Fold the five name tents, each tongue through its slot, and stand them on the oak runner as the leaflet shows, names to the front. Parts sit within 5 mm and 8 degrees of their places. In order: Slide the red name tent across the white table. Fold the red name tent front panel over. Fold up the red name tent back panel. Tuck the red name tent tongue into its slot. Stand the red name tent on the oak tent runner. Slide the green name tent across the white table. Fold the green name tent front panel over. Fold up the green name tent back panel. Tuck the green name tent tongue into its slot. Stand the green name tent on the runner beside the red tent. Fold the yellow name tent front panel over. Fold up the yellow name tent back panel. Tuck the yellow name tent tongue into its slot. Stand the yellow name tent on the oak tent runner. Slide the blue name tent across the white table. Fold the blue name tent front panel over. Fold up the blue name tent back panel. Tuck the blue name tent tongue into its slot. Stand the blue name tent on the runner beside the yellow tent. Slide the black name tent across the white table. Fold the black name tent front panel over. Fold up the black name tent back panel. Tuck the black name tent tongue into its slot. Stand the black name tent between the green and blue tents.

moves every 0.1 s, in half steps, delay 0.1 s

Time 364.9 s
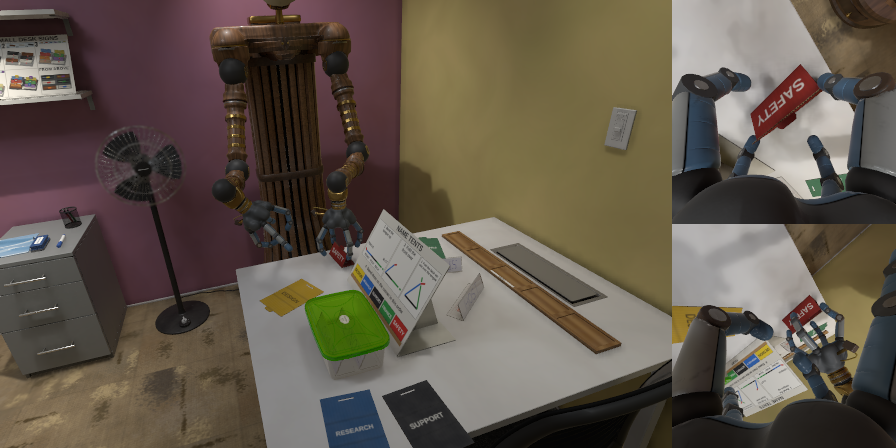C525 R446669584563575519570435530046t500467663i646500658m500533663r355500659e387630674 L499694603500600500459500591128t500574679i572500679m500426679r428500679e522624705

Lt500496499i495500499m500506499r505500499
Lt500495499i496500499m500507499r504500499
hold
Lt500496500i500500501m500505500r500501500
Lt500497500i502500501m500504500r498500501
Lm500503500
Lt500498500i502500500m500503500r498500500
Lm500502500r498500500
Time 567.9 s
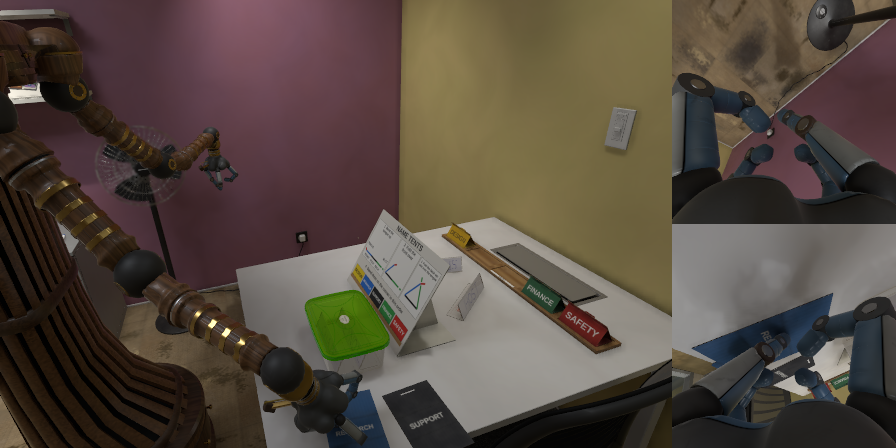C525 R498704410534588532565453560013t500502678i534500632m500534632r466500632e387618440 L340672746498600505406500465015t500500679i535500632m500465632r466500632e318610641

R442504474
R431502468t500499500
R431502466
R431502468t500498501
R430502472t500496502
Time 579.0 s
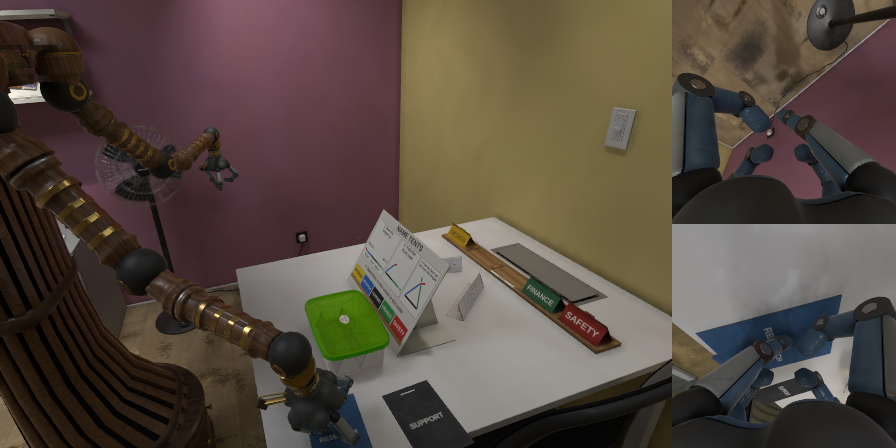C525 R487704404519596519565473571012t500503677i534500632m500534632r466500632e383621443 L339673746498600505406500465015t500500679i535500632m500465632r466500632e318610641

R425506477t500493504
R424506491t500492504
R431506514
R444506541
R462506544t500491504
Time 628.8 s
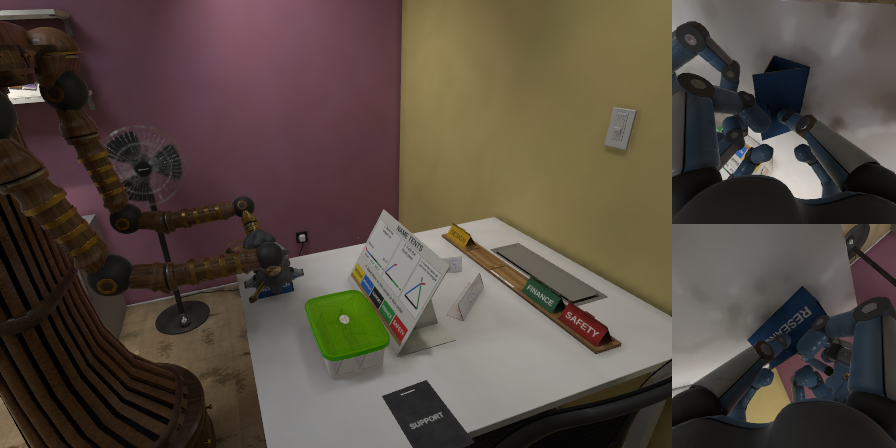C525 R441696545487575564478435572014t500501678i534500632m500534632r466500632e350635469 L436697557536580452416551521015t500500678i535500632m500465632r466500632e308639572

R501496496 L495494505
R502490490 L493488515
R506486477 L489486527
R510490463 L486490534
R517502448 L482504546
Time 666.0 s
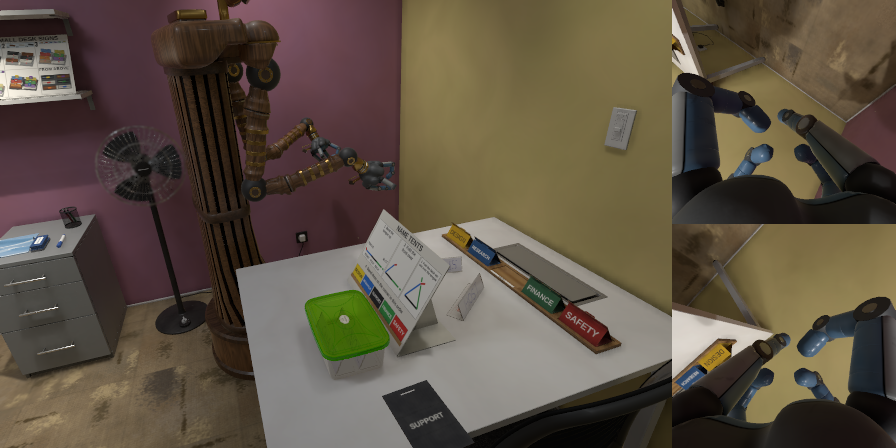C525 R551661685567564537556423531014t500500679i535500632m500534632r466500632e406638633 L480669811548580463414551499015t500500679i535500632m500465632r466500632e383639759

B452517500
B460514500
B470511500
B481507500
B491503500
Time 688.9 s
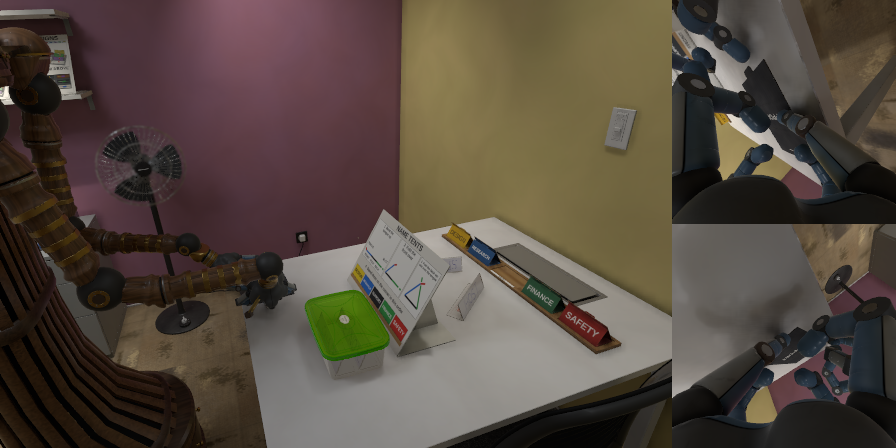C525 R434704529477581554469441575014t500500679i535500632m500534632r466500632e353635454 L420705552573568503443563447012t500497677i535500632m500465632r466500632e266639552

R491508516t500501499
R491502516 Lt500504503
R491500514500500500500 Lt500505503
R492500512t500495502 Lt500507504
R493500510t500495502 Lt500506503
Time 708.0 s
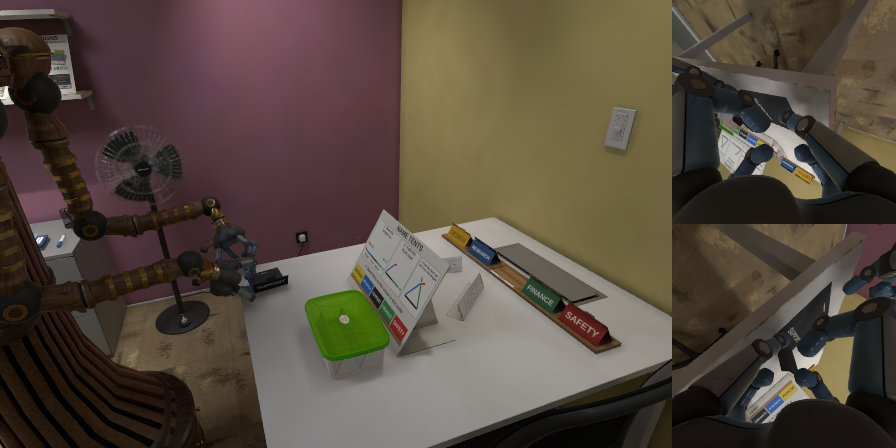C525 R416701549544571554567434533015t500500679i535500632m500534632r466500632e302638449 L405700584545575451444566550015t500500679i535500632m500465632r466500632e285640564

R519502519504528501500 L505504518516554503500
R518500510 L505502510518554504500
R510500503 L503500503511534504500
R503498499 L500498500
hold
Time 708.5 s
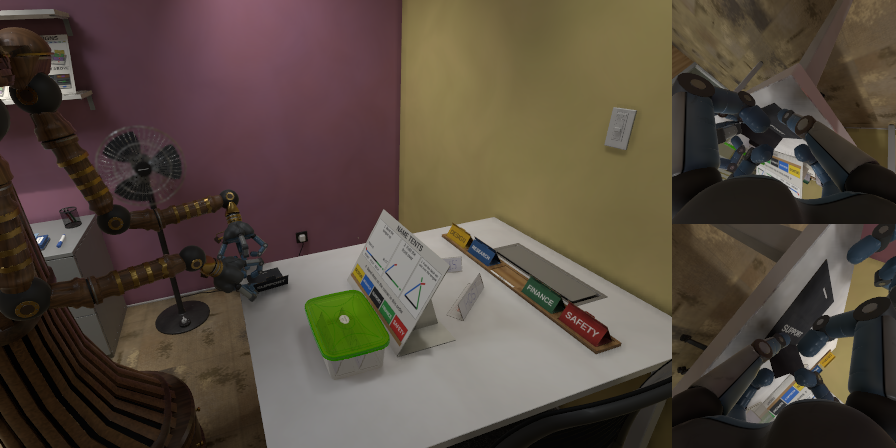C525 R420702552550571550571434523015t500500679i535500632m500534632r466500632e304639451 L405701586526580446466560572015t500500679i535500632m500465632r466500632e300637567

L498498499502500501500
hold
hold
hold
hold
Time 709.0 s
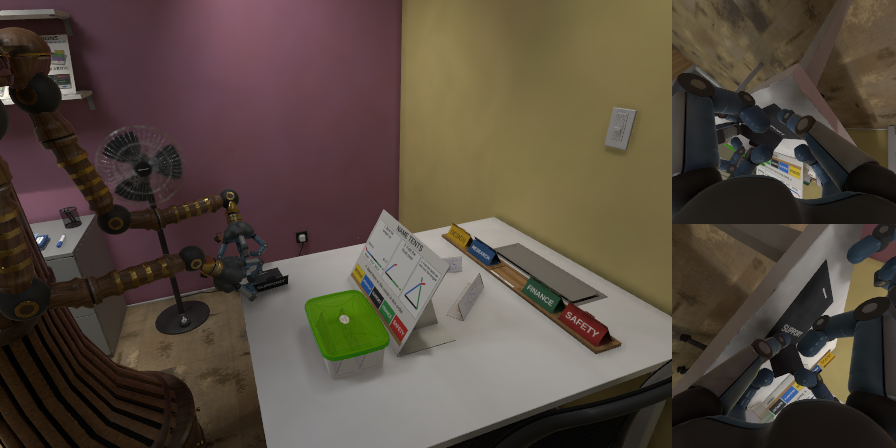C525 R420701552550571550571433523015t500500679i535500632m500534632r466500632e304639451 L405701586525581447465559573015t500500679i535500632m500465632r466500632e300637567

R501498498 L501498498
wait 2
R499500497
hold
R498506499 L499502496
R496520499 L501508492
R496522499502502501500 L504514487500502500500
R496514499 L505518485
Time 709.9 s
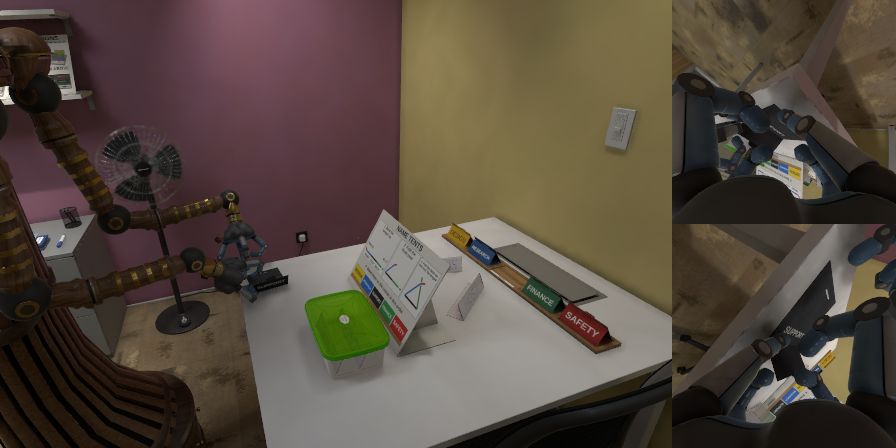C525 R420704552550571550571433523013t500501678i535500632m500534632r466500632e305639451 L406702585525581447465559573015t500500679i535500632m500465632r466500632e300637567

R498508499500500500500 L505516485
Rt500495503 L505506483
Rt500493504 L508502482
Rt500492505 L507500483
Rt500491505 L504500487t500504502
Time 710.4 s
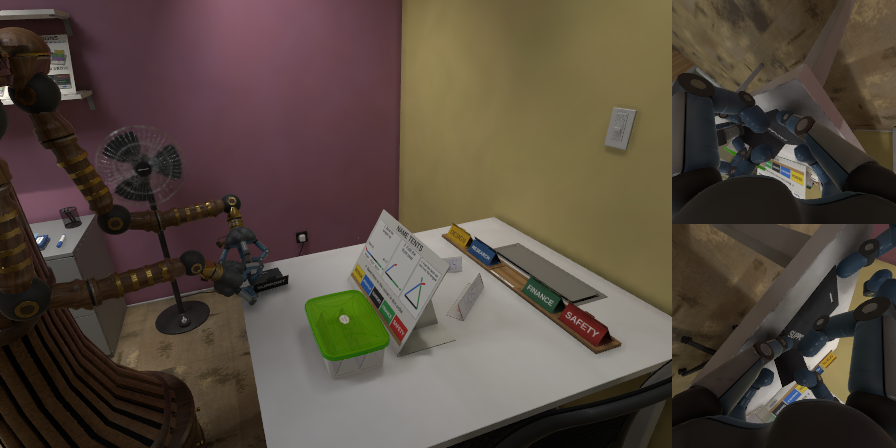C525 R420705552550570550571433522009t500505676i535500632m500534632r466500632e305639451 L407705581525581446466559573013t500498678i535500632m500465632r466500632e300637567

L504502489
Rt500492504 L501498492
Rt500489506 L499490496t500504502
Rt500488506 L499484497t500503502
Rt500487507 L499482497t500501501
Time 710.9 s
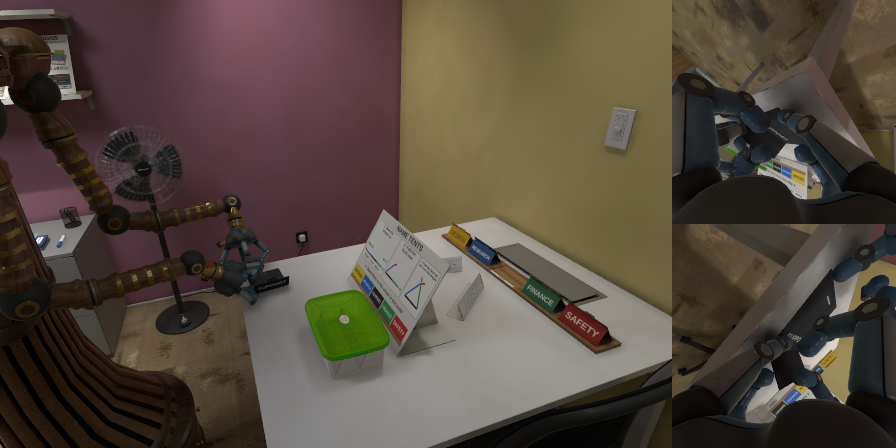C525 R420705552551570550571433522010t500504677i535500632m500534632r466500632e305639451 L408703580525581446466559573017t500502679i535500632m500465632r466500632e300637566

Rt500487507 L501482496t500498499
Rt500486507 L501482496
Rt500487506 L502478494
L502474492
R496506499t500486507 L503472490501504498500
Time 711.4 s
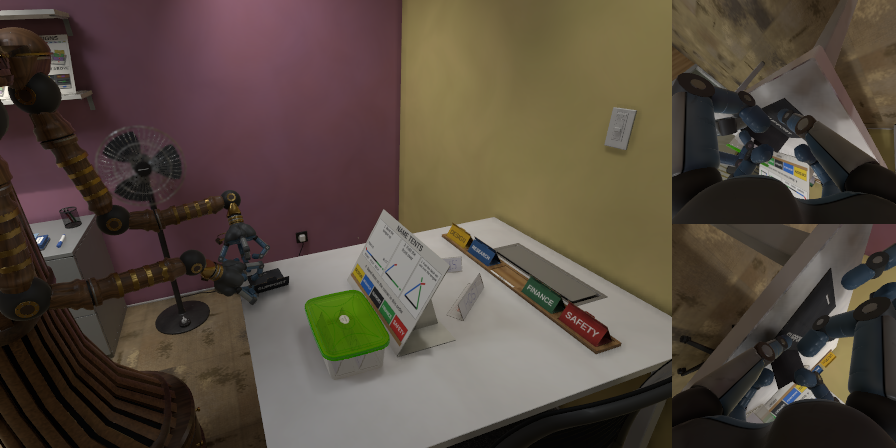C525 R420705552551570550571433522011t500503677i535500632m500534632r466500632e305639451 L409698579525581447466559573015t500500679i535500632m500465632r466500632e300637566

R496504499t500485507 L504470487500512494500
Rt500484507 L507472483499516491500
R496504499 L510474482499516491500
R494504498t500485507 L504484493499518489500
R494504498t500487506 L494500513499518489500
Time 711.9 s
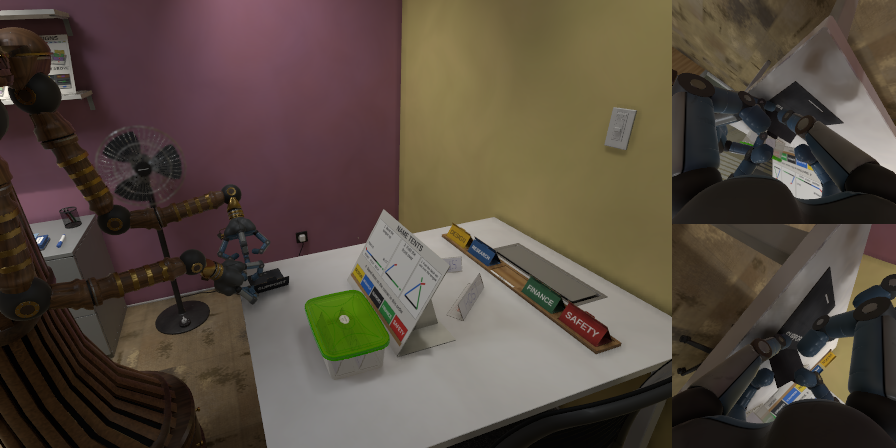C525 R420704552551570550571433522014t500500678i535500632m500534632r466500632e305639451 L410691575524579444479561577015t500500679i535500632m500465632r466500632e302637566

R494504498t500488506 L485518529499518491500
R494502498 L481536540501516492500
Rt500488506 L490548532501516490500
Rt500488506 L501550509501518490500
L514536488501516492500
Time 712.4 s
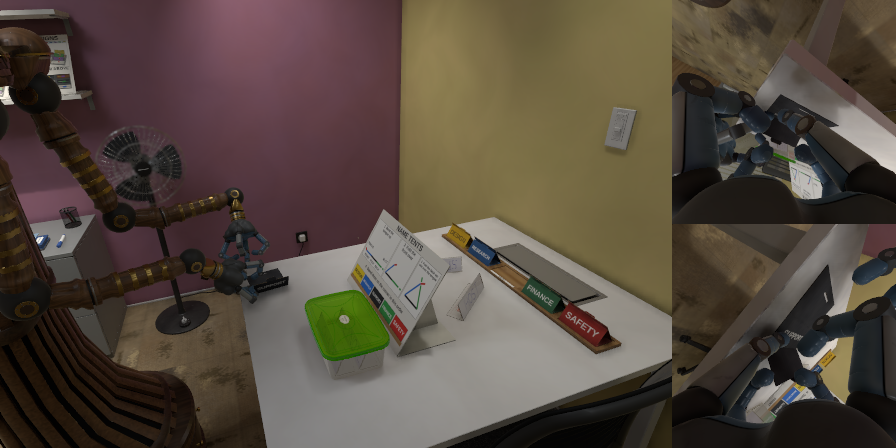C525 R420704552551570550571433522016t500498679i535500632m500534632r466500632e304639451 L408700583521576439498563578015t500500679i535500632m500465632r466500632e306635570

L522512476501516492500
Rt500490505 L524488472501516490500
L517470472501516490500
Rt500490505 L515464471501516490500e516496490
Rt500490505 L517468468501518490500
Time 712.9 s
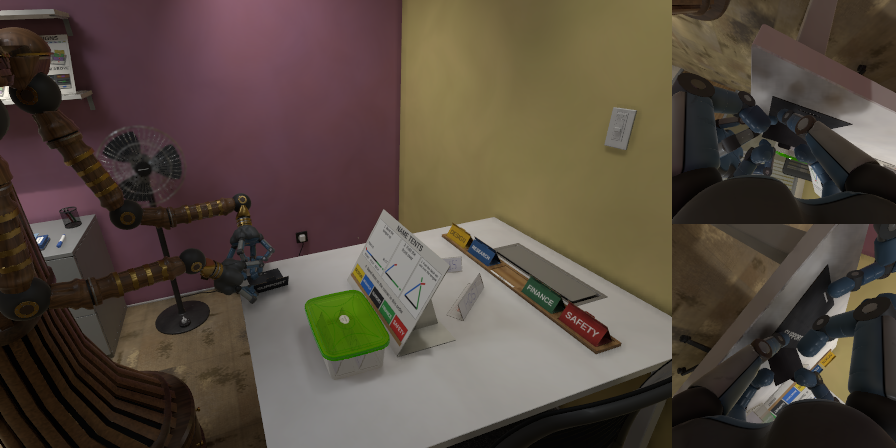C525 R420704552551570550571433522016t500499679i535500632m500534632r466500632e304639451 L413699576518575436517562577015t500500679i535500632m500465632r466500632e311634569

L518476462499518489500
Rt500488505 L518486462499516491500
L516496463500512494500
L515500465
Rt500490505 L512504470
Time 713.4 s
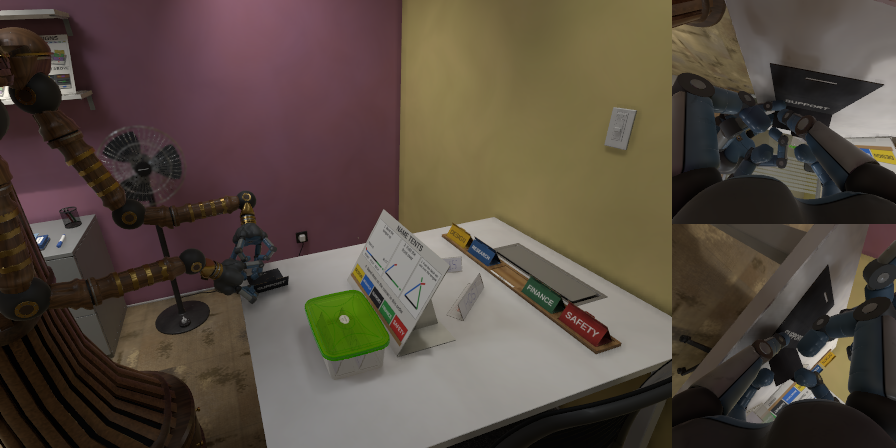C525 R420704552551570550571433522016t500498679i535500632m500534632r466500632e304639451 L418695566514573434532560573015t500500679i535500632m500465632r466500632e314633568

Rt500491504 L510506476500500500500
L508506482
R496504499t500491504 L504504487
R496502499 L497498503
R496502499t500492504 L485488527
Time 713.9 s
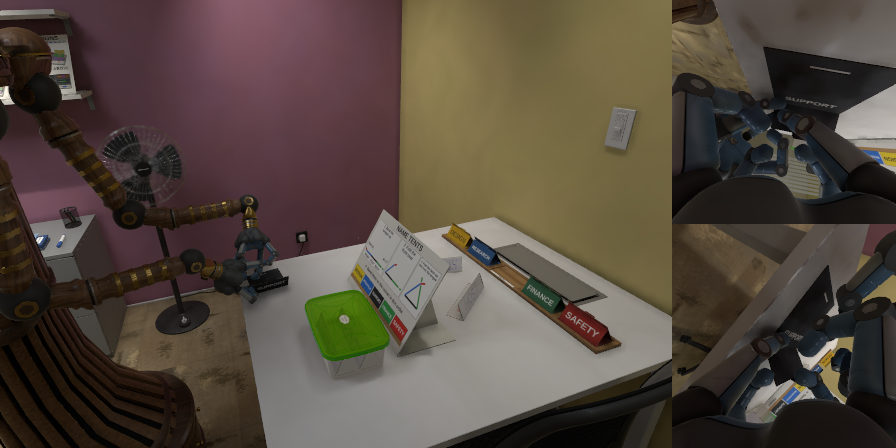C525 R420704552551570550571433522016t500498679i535500632m500534632r466500632e304639451 L420697561514573433532560573015t500500679i535500632m500465632r466500632e315633567

R496502499 L477490545
L472504554
R498498499t500494503 L477510547499496502500
R500494500 L487504527498490506500
R503492499t500496502 L494500513498484508500
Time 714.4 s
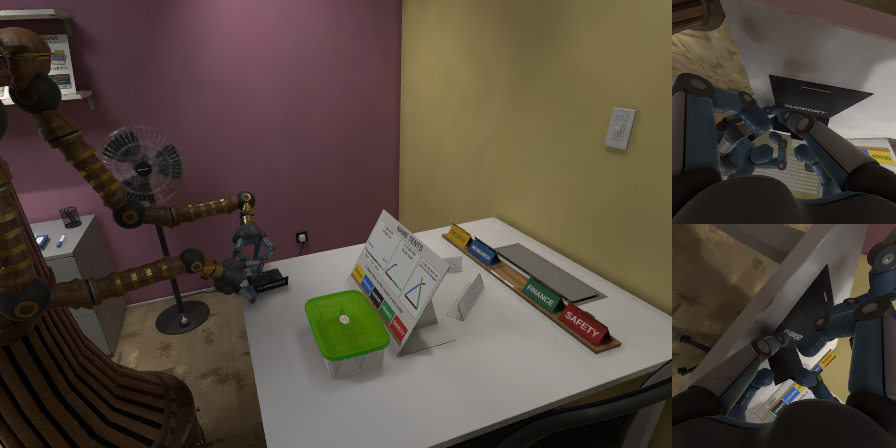C525 R420703552550570550571433522018t500496680i535500632m500534632r466500632e304639451 L415697573515573433530561574015t500500679i535500632m500465632r466500632e313633570

R503490499 L497500510497482510500
R504488499t500499501 L498500508497484510500
R504488499t500504498 L501498504499484508500
R504488499t500506497 L502500501499482508500
R503490499t500505497 L504500501497482510500
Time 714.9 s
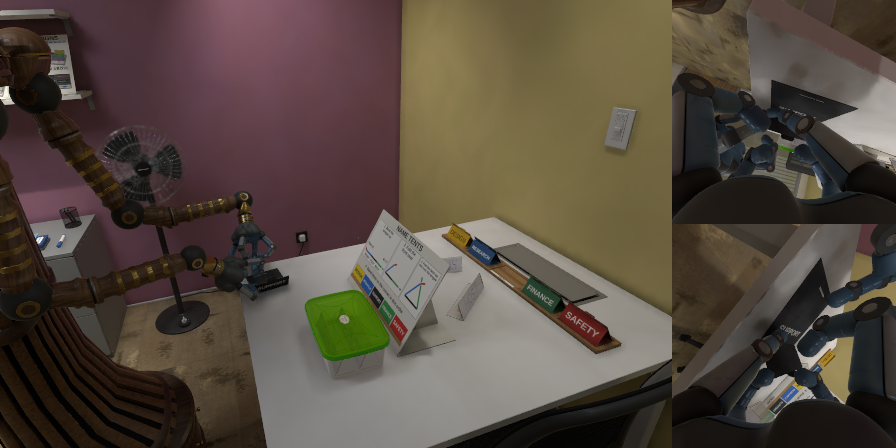C525 R421700552550571550571433523018t500496681i535500632m500534632r466500632e305639451 L415697575519573435512564576015t500500679i535500632m500465632r466500632e311634569

R494492492502498501500 L504498501497484510500
R479492479502496501500 L504496499498484508500
R467494471504494501500 L503498499498482508500
R464494468504494501500 L502498501498482508500
R475494467504494501500 L504498501498482508500
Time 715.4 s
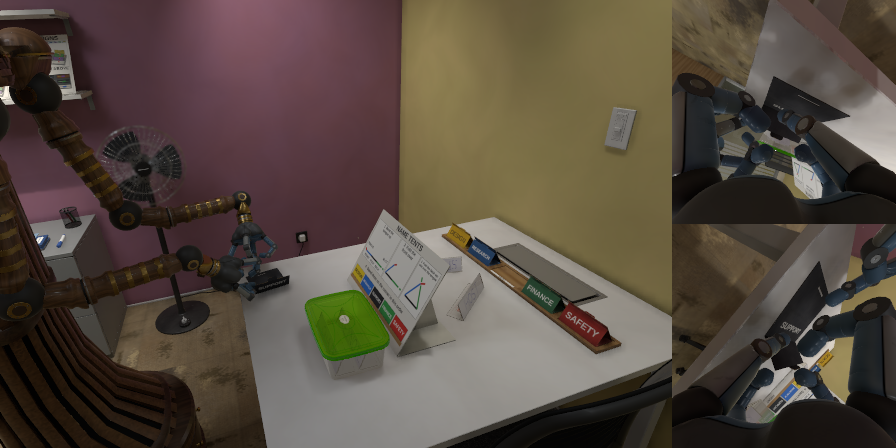C525 R416699547548570553571434524015t500499679i535500632m500534632r466500632e297637449 L416697576524573436493567574015t500500679i535500632m500465632r466500632e309634568

R492492466506494502500 L504498501497484510500
R505490466506494502500 L504500501497484510500
R507488464504494501500 L504500501498482508500
R515488467504494501500 L504498501498482508500
R524492472504494501500 L504498501498484508500
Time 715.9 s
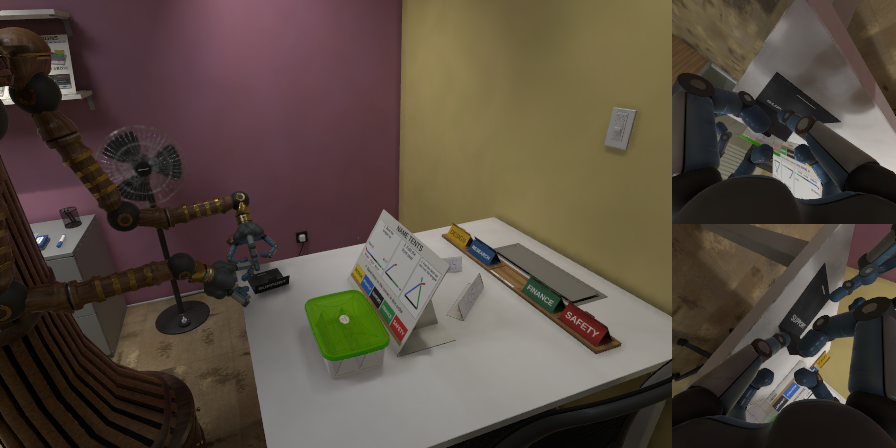C525 R415696538544568558570433525015t500499679i535500632m500534632r466500632e294637446 L418697577528574439475567570015t500500679i535500632m500465632r466500632e308635568

R533492475504494501500 L504498501499484508500
R537492476504494501500 L504498501499482510500
R539494483504494501500 L506498502497482510500
R544496495504494501500 L504498501498482508500
R547498504504494501500 L504498501498484508500
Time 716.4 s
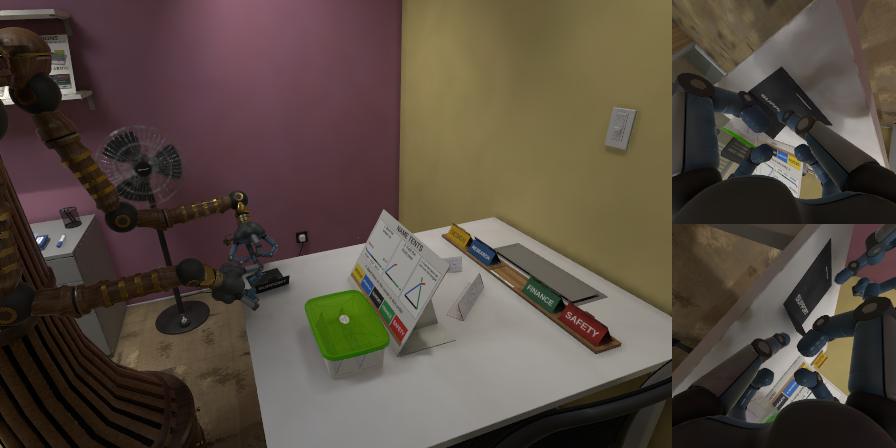C525 R425694533540566564569433527015t500499679i535500632m500534632r466500632e303638446 L420697577531575442458566563015t500500679i535500632m500465632r466500632e307635567

R549496505504494501500 L504500501498484508500
R546496508506494502500 L504500501498482508500
R541498515506494502500 L504498499497482510500
R529498514 L503498499498488508500
R513498506 L500498500499494502500
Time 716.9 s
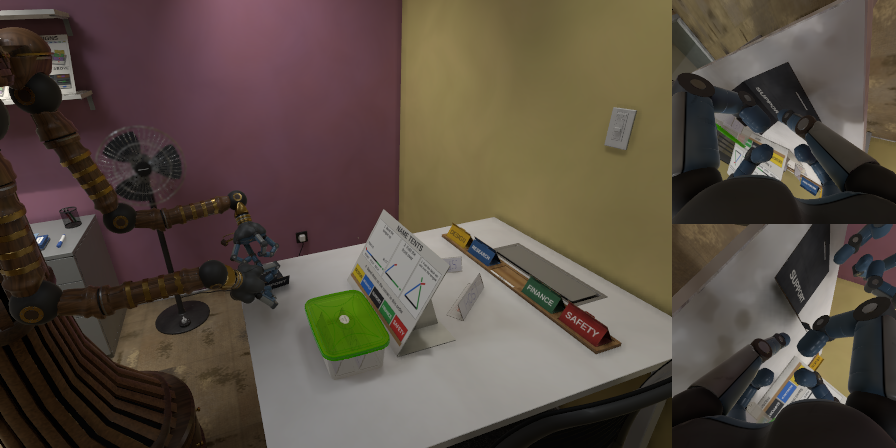C525 R438694536535564569569433527015t500499679i535500632m500534632r466500632e317640448 L421697578534577446443563553015t500500679i535500632m500465632r466500632e306636566

hold
hold
hold
hold
R517500507502496501500 L502500501499494504500
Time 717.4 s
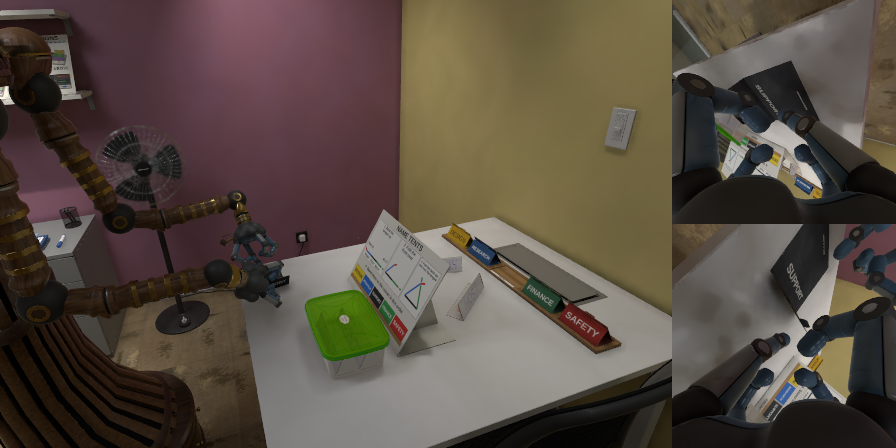C525 R439694536535564568569433527015t500499679i535500632m500534632r466500632e318640448 L421697578535577446442563552015t500500679i535500632m500465632r466500632e305636566

R531498516504494499500 L504498501498486508500
R524498512
hold
hold
hold
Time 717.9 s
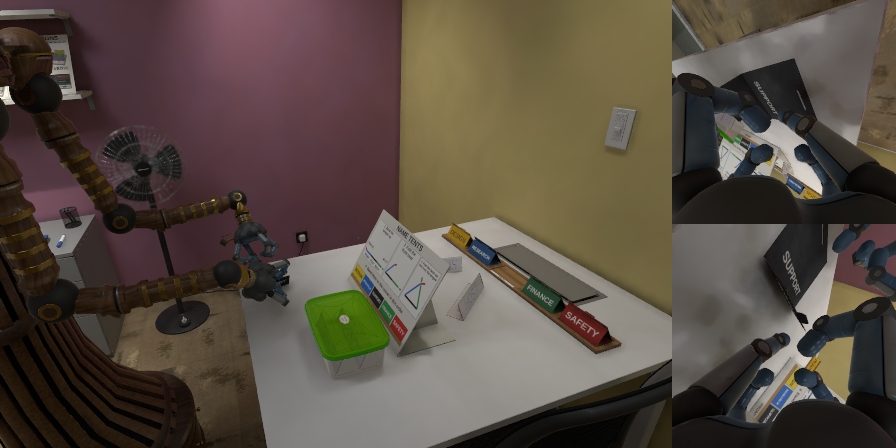C525 R443694538533563571568432528015t500499679i535500632m500534632r466500632e323640449 L422697578535578448437561548015t500500679i535500632m500465632r466500632e305636566

hold
hold
R500462500496504499500 L501464498505508497500
R498426499494508498500 L500426500508516496500
R496414501492510498500 L498412499508518494500
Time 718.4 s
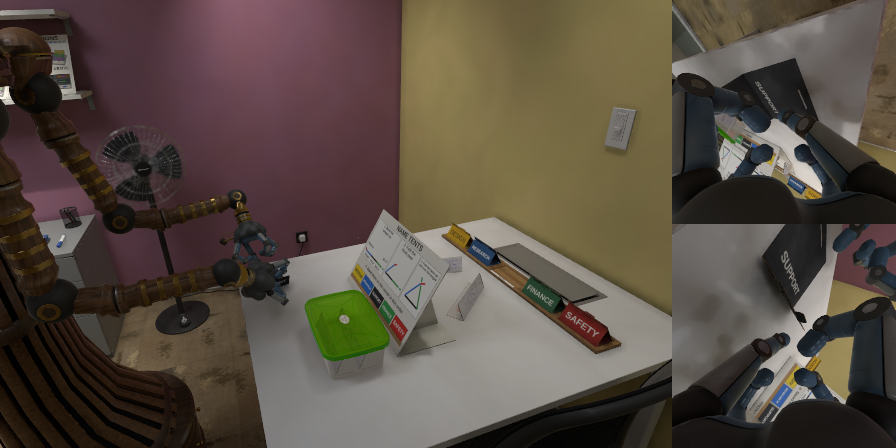C525 R443688538535564569568432528015t500499679i535500632m500534632r466500632e322640449 L422692578534578448440561552015t500500679i535500632m500465632r466500632e306636566

R490420505490510497500 L491418501508520494500
R469442518490510497500 L468440509508522494500
R449470528490510497500 L444466518508524494500
R434494536490510497500 L430494522506522494500
R427510538492510498500 L432516522504518493500
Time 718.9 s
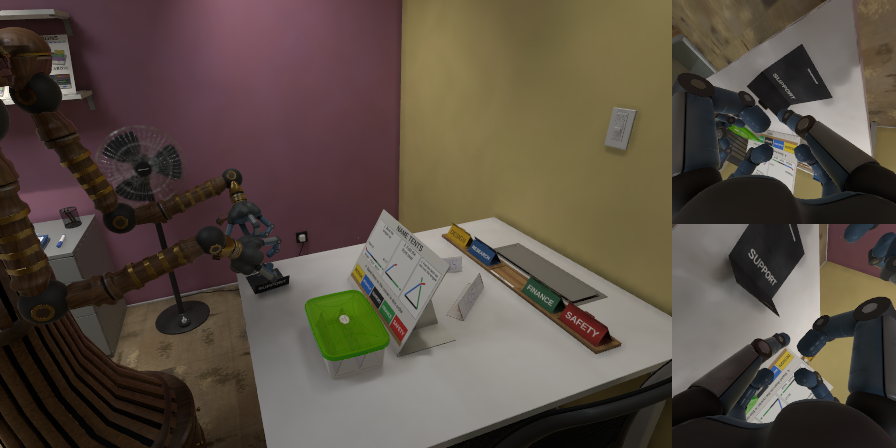C525 R436674542543568559570433527015t500499679i535500632m500534632r466500632e315640448 L414676581529581449455559567015t500500679i535500632m500465632r466500632e302637567

R432524535494508498500 L451540516503512497500
R442534530494506498500 L477554507
R462546520496504499500 L491562501500502500500
R481556509498502499500 L498562499
R493560502 L499560497
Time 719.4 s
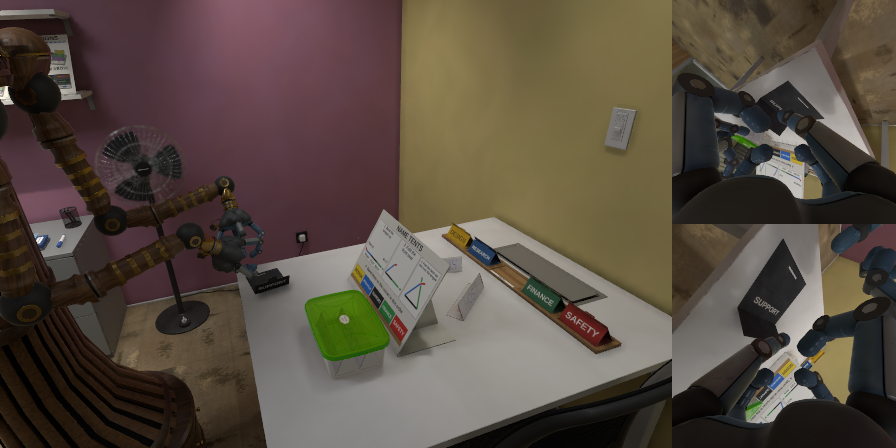C525 R421683550547571552570434526015t500499679i535500632m500534632r466500632e308639447 L405690584527581448462559571015t500500679i535500632m500465632r466500632e297638566

R499560497 L499554497
R499558496 L498532499
R497554497 L498508499
R496532499
R498510499
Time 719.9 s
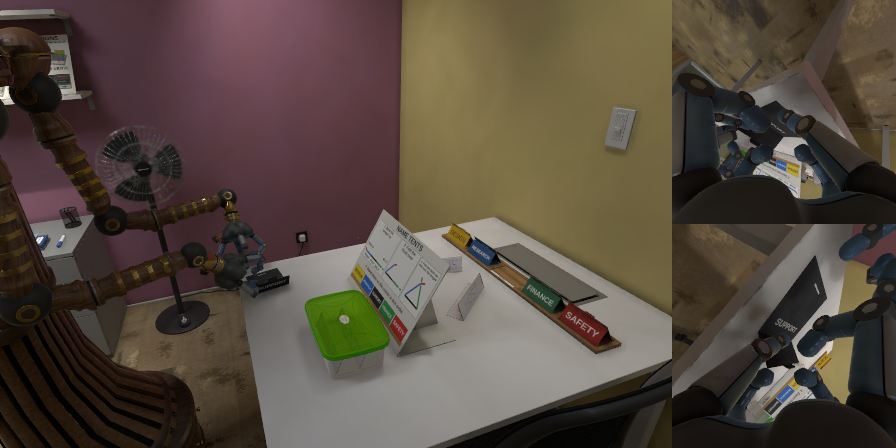C525 R421700550547571552571434526015t500499679i535500632m500534632r466500632e308639447 L405699584527581448462559571015t500500679i535500632m500465632r466500632e297638566

hold
hold
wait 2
R501504498501502498500 L500506500500502500500
R500510500 L500512500
R498520499 L502514494
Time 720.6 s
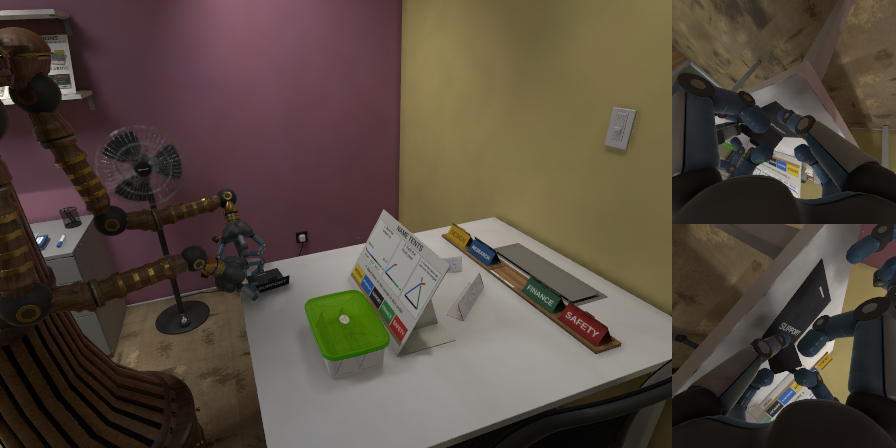C525 R421701550548571552570434525015t500499679i535500632m500534632r466500632e308639447 L405700584527581448463559572015t500500679i535500632m500465632r466500632e298638567

R499526497 L504514487
R501518498 L505518485
R499508497t500499501 L507518485
L507510483
Rt500495503 L507504483
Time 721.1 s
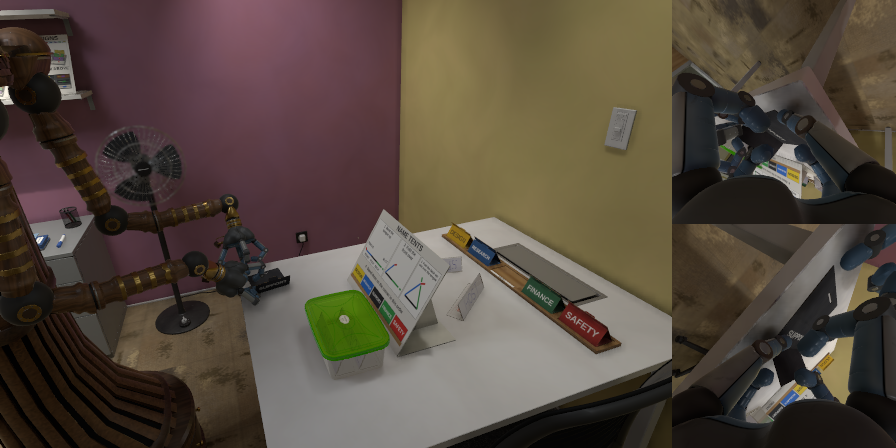C525 R421705551548570552570433525011t500504677i535500632m500534632r466500632e309639447 L407705581527581447463559572013t500498677i535500632m500465632r466500632e298637566

L507502485t500503502
Rt500493504 L504500487t500504502
R498504499t500492504 L504500489t500505503
L503500490t500505503
Rt500491505 L500494494t500505503
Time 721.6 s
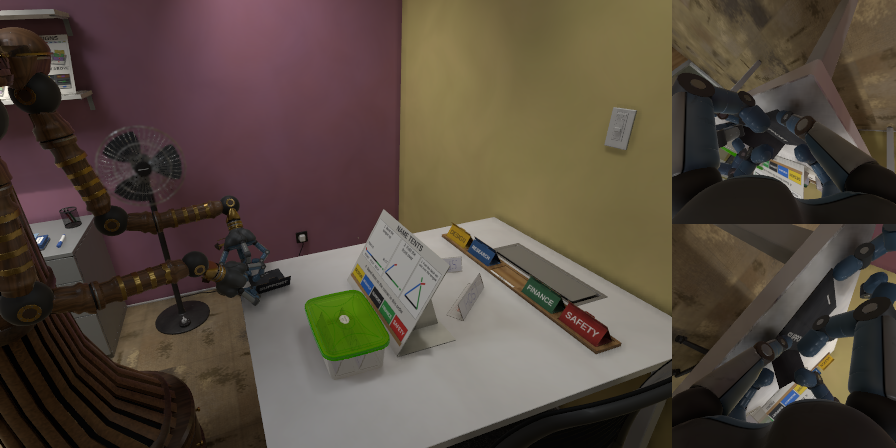C525 R421705550548570552570433525010t500504676i535500632m500534632r466500632e309639447 L408705579527581448463559572013t500498678i535500632m500465632r466500632e298638566

Rt500490505 L499488496t500506503
Rt500489506 L499486497
Rt500489506 L499484497t500501500
Rt500488506 L501480496t500498499
Rt500489505 L502478494t500497498
